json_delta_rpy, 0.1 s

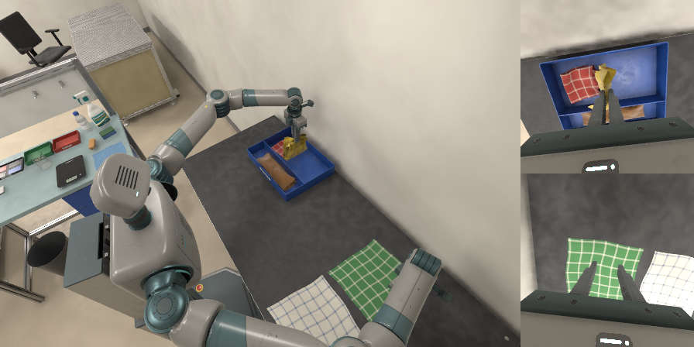R 734 -365 120, 0 0 -100, -98 -18 0, 49. L 728 443 164, 0 0 -100, 17 -98 0, 7. Base. Camera 320 -497 1150, 12 63 -77, 93 -35 -13

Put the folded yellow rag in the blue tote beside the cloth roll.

{"left": {"position": {"x": -0.5, "y": 1.6, "z": -2.5}}}
